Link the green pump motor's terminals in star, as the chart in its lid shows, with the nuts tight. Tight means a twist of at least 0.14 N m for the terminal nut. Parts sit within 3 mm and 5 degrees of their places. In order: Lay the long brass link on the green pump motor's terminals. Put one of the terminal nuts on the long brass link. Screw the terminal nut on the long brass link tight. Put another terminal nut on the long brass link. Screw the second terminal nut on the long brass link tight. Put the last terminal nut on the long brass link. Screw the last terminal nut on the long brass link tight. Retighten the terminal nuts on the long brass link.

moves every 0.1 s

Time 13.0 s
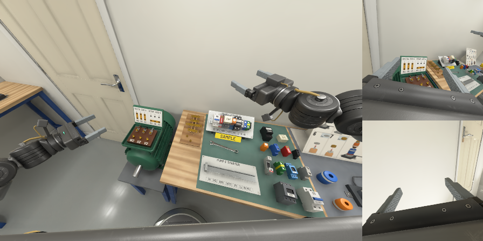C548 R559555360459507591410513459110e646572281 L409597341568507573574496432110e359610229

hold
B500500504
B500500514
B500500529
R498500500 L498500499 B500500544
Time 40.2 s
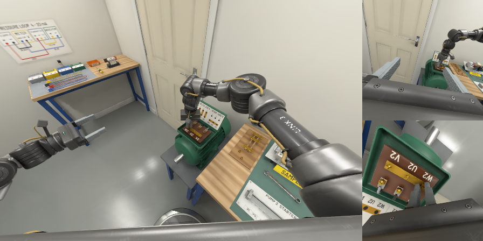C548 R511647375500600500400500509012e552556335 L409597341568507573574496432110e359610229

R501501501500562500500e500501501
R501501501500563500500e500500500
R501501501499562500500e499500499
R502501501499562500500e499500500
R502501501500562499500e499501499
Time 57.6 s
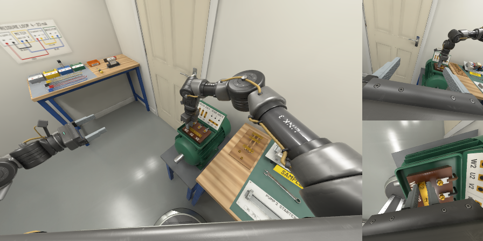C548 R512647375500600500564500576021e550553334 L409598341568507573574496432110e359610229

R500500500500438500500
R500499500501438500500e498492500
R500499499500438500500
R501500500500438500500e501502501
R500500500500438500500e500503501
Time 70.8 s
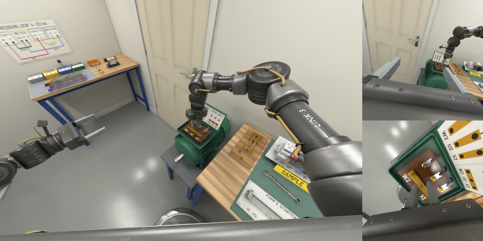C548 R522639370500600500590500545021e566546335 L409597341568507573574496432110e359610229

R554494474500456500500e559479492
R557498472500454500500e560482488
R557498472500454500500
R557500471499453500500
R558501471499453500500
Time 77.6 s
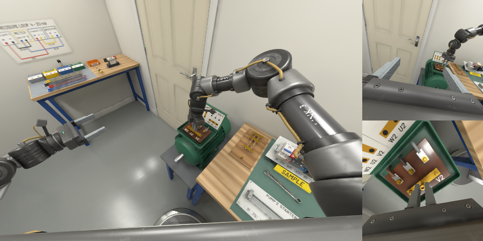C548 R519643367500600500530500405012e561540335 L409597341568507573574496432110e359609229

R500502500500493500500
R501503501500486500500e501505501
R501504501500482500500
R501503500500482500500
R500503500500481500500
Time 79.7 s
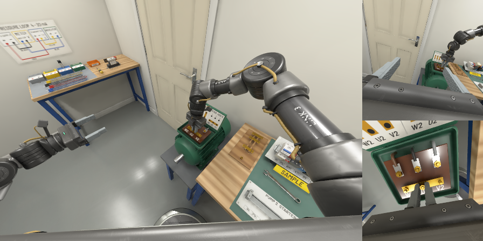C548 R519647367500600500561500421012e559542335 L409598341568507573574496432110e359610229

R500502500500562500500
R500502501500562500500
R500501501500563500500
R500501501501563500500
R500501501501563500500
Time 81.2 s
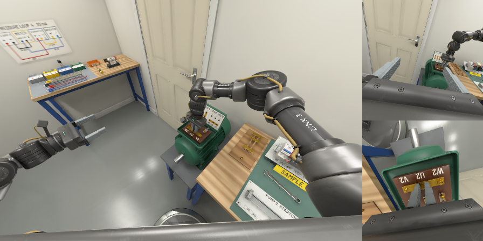C548 R519647367500600500439500579012e565554335 L409598341568507573574496432110e359610229

R501501501500563500500e500502501
R501501501500563500500e500501501
R501501501500562500500e500500501
R501501501500562500500e500500500
R501501501500562500500e499501501
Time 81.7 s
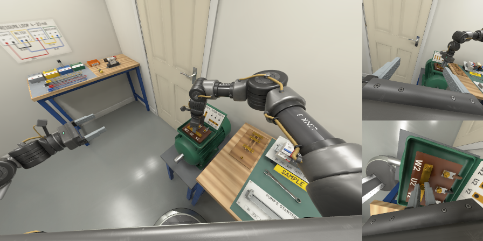C548 R519646367500600500538500592012e566553335 L409597341568507573574496432110e359609229

R501501501499563500500e499502500
R501501500499562500500e499502501
R501501500500559500500
R501501500500539500500
R501500500500517500500
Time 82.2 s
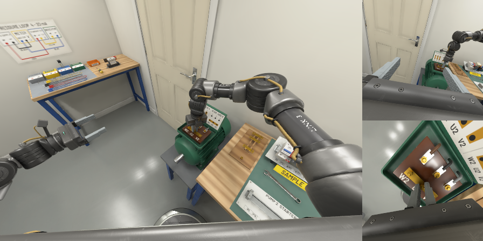C548 R519647367500600500597500523012e566556335 L409597341568507573574496432110e359610229

hold
hold
R500500500500500500510
R500500500500500500509
hold
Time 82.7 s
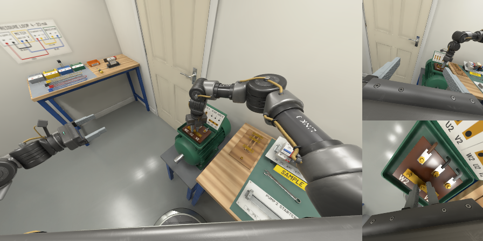C548 R519647367500600500598500520021e566556335 L409597341568507573574496432110e359610229

hold
R500500500500496500500
R500500500500477500500
R500500500500455500500e495487502
R500500500500441500500
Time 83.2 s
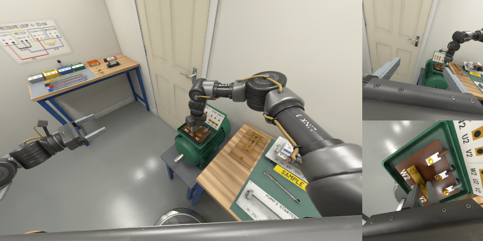C548 R519647367500600500583500555021e565554335 L409597341568507573574496432110e359610229

R500499500500438500500
R500500500500437500500
R500500500500437500500e493484500
R500500500500438500500
R500499500500438500500
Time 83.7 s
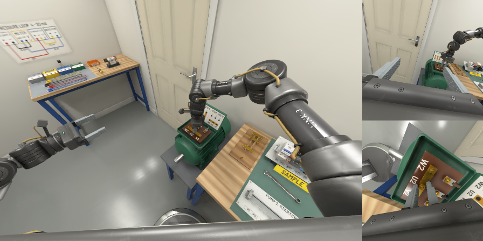C548 R519647367500600500494500600021e562546335 L409597341568507573574496432110e359610229

R500499500500438500500
R500500500500438500500e498495500
R500499500500438501500e501499500
R500500500500438501500e501501500
R501500500500438500500e500500500
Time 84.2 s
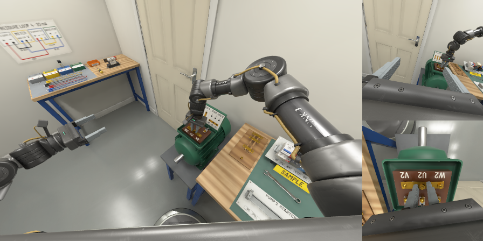C548 R519647367500600500410500544021e560544335 L409598341568507573574496432110e359610229

R500500500500438500500e500503500
R500500500500438500500
R501499500500438500500e500499500
R500499500500438500500e503499501
R500500499500438501500e501503500
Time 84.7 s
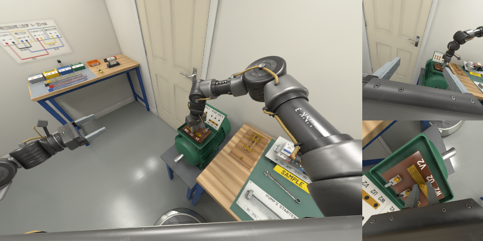C548 R519647367500600500417500445021e561544335 L409598341568507573574496432110e359610229

R501500500500437501500e502501500
R501500500500438500500e501500500
R500500500500438500500
R500500500500438500500e499497500
R500499500500438501500e501500500
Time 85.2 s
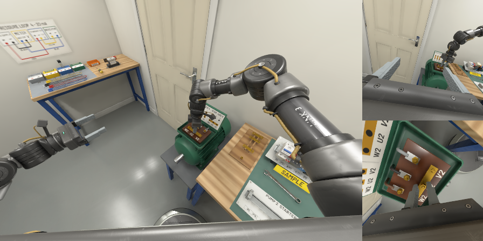C548 R519646367500600500506500400021e560543335 L409597341568507573574496432110e359610229

R500500499500440500500
R500500500500449500500
R500500500500462500500
R500499500500479500500
hold
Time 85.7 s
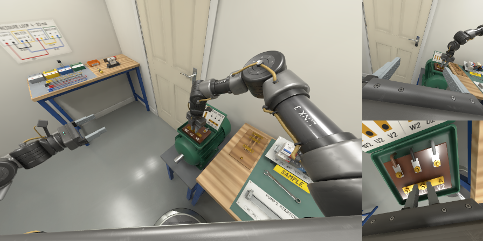C548 R519647367500600500566500425021e559541335 L409597341568507573574496432110e359610229

hold
R500501500500500500479
hold
R500500500
hold
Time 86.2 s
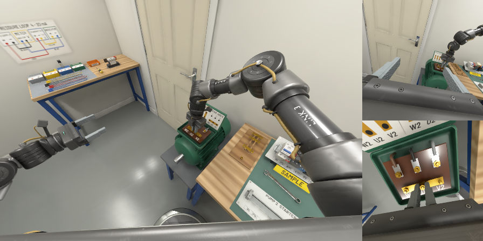C548 R519647367500600500566500425012e558541335 L409597341568507573574496432110e359610229

hold
hold
R500499500500504501500
R500499501500522501500
R500499501500542500500
R500499501500555500500
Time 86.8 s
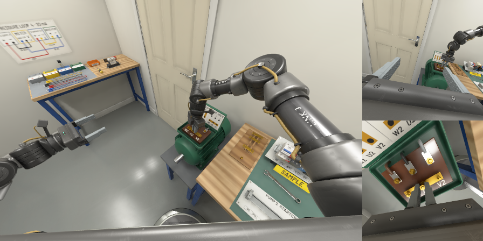C548 R519647367500600499536499407012e560543335 L409597341568507573574496432110e359610229

R500499501501558500500
R500499501501559500500
R500499501500558500500
R500499501500558500500
R500499501500558500500
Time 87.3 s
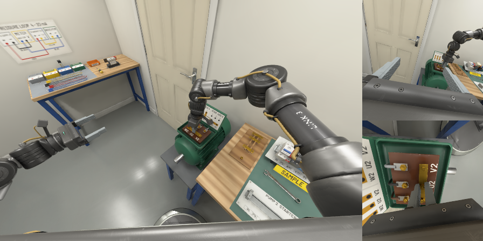C548 R519647367500600500443500418012e564550335 L409597341568507573574496432110e359610229

R500499501500559500500
R500499501500559500500e503510501
R500499501500559500500e502505500
R500499501500559499500e498500500
R500499501500559499500e498500500
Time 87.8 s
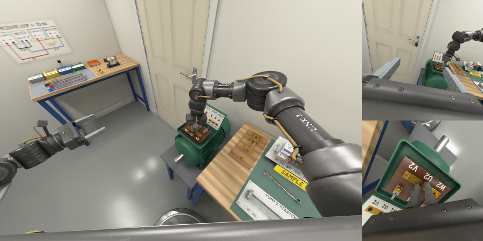C548 R519647367500600499400500503012e565554335 L409597341568507573574496432110e359610229

R500499501500558499500e497497500
R500499501500558500500e500497500
R500499501500558500500
R500499501500558499500e499502500
R500500501500558499500e498500499
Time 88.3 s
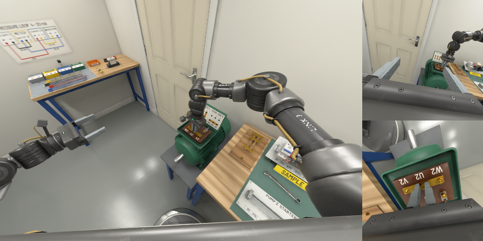C548 R519647367500600499446500584012e565554335 L409597341568507573574496432110e359610229

R500500501500559500500e498495501
R500500501500559500500
R500500501500558499500e499500499
R500500501500558500500e499497501
R500500501500558500500
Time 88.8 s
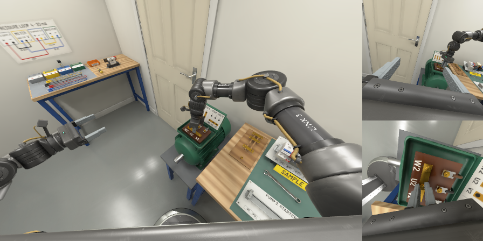C548 R519647367500600500540500592012e565554335 L409597341568507573574496432110e359610229

R500500501500558500500e500499500
R500500501500558500500
R500500501500558500500e499498501
R500500501500559500500
R500500501500554500500
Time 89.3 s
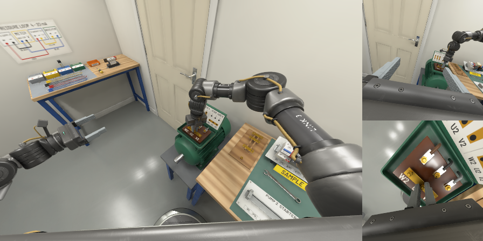C548 R519647367500600500598500517012e565555335 L409597341568507573574496432110e359610229

R500500501500536500500
R500500500500516500500
hold
hold
hold
R500499501500499500510
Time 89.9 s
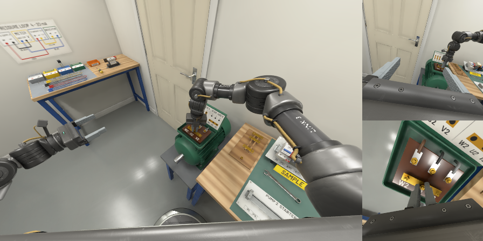C548 R519647367500600500600500495012e566557335 L409597341568507573574496432110e359610229

R500499501500499500509e499497500
R500500500500500500500e498496501
hold
R500500499500488500500
R500500500500465500500
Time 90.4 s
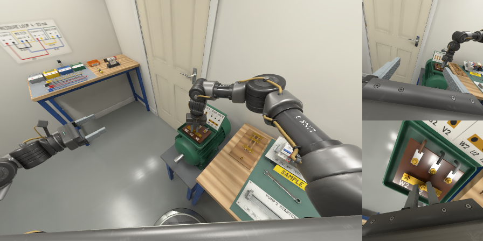C548 R519647367500600500600500499021e566556335 L409598341568507573574496432110e359610229

R500500500500446500500
R500500500500439500500e495486501
R500499500500438500500
R501499500500438500500
R500500500500437500500e494482501
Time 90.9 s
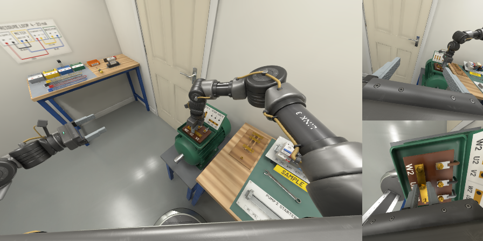C548 R519647367500600500557500582021e563550335 L409597341568507573574496432110e359610229

R500500500500438500500
R500500500500438500500
R500500499500438500500e498492500
R501500500500438500500e500497500
R501499500500438500500e501501500
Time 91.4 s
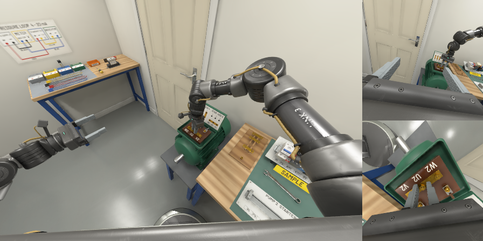C548 R519647367500600500457500590021e561545335 L409598341568507573574496432110e360610229

R501500500500438500500
R500500500500438501500e501498500
R500500500500438501500e501499500
R500500500500438500500e500500500
R500500500500438500500e499502500
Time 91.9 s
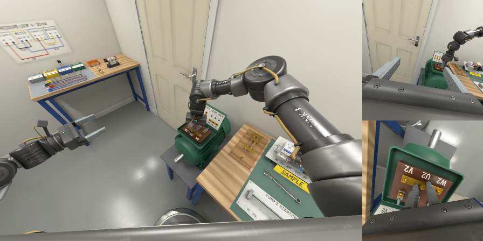C548 R519647367500600500400500508021e560544335 L409597341568507573574496432110e359610229

R500499500500438500500e500503500
R500500500500438501500e501501500
R501500500500438500500e500498500
R501500500500438500500e500498500
R500500500500437500500e500500500
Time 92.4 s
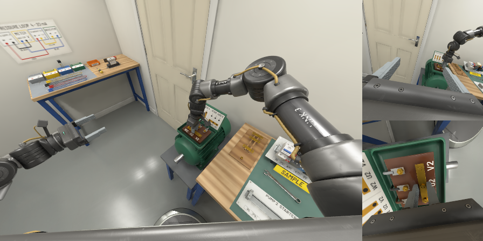C548 R519647367500600500443500418021e560544335 L409597341568507573574496432110e359610229

R500499500500437501500e502498500
R500499500500438501500e501499500
R500500500500444500500e500500500
R500501499500456500500e500503500
R500500499500471500500
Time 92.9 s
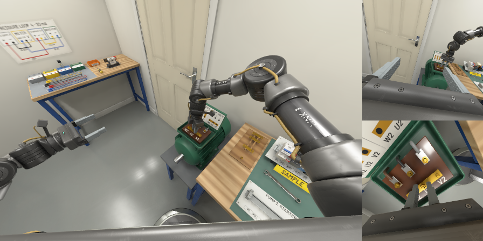C548 R519647367500600500534500406021e560543335 L409597341568507573574496432110e359610229

R500499500500486500500
hold
hold
R500500500500500500479
hold
hold
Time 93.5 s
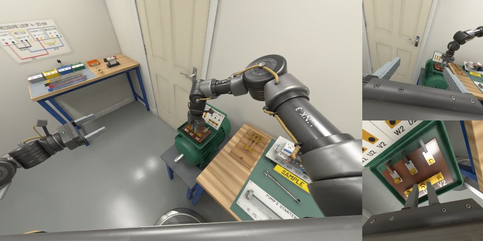C548 R519646367500600500546500411021e560543335 L409597341568507573574496432110e359610229

hold
hold
hold
R500500501500513500500
R500500501500534500500
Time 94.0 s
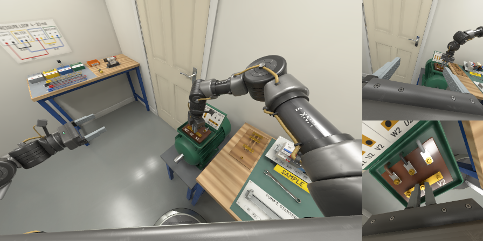C548 R519646367500600500536500407012e560543335 L409597341568507573574496432110e359610229

R500500501500552500500
R500500501500560500500
R500500501501562500500
R500500501501561500500
R500500501500561500500
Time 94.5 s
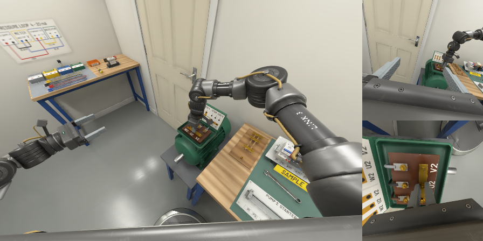C548 R519646367500600500442500418012e564550335 L409597341568507573574496432110e359610229

R500500501500562500500e503513501
R500500501500562500500e502507500
R500500501500562500500e500502501
R500500501500561500500e500500501
R500500501500561499500e498500500
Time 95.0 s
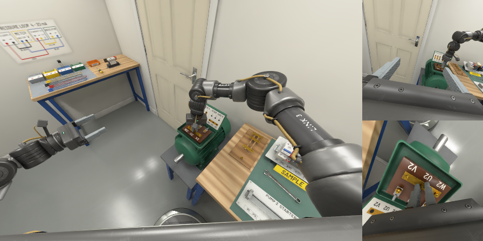C548 R519647367500600500400500508012e565554335 L409597341568507573574496432110e359610229

R500500501500561499500e498500500
R500500501500561500500e499499501
R500500501500562500500e500498500
R500500501500562500500
R500500501500561499500e498500500
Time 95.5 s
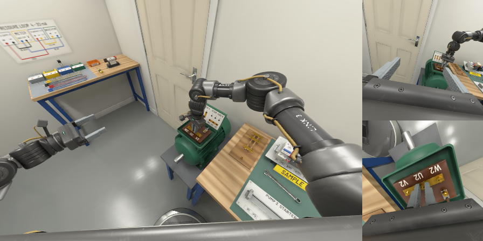C548 R519647367500600500456500590012e565554335 L409597341568507573574496432110e359610229

R500500501500560500500e499499501
R500500501500561500500e499498501
R500500501500562500500e500498500
R500500501500561499500
R500500501500561499500e498501500
